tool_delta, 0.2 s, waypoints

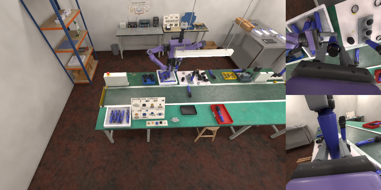R 514 1307 1597, 97 0 -23, -23 0 -97, 36. L 508 1206 1598, 1 100 0, 90 -1 -44, 42. Base. Camera 1481, -2 77 64, 100 2 0

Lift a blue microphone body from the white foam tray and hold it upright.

R500499500500500500490 L501500506501500500512 B500500500
